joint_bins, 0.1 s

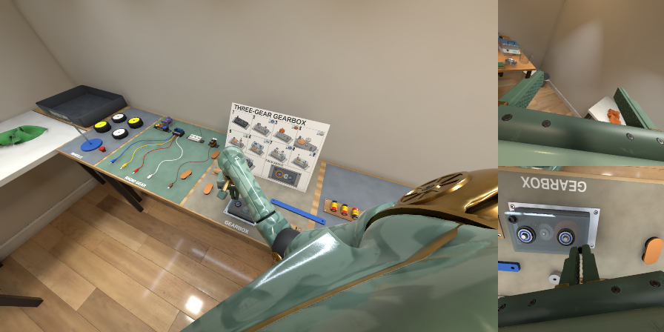R joints 20 -9 -2 94 48 -143 95, 436 -177 61, 0 2 -100, 62 79 1, 6. L joints 67 24 43 139 109 121 -59, 222 635 609, 32 95 -7, 91 -28 29, 110. Torso joints 427. Base. Head -31 48. Camera 106 -40 640, 57 -34 -75, -52 -85 0

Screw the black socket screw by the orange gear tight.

128 128 128 129 129 126 125 50 128 128 128 128 129 128 128 255 128 128 128 128 128 128
